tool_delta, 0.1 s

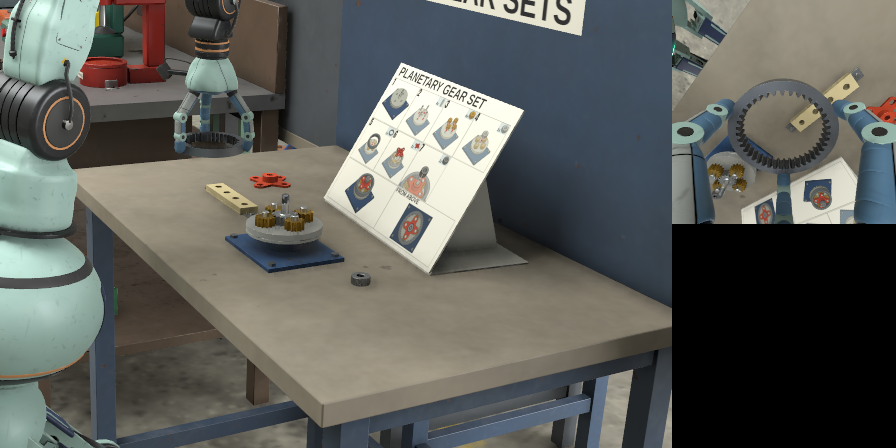R -201 478 1880, 0 100 1, 70 -1 71, 118, tips 0 -68 147, 57 33 147, -58 33 147. Base. Camera 619, 2 32 95, 100 -5 0

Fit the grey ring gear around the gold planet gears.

R447495499500499501485t500516501i478487501m522488501
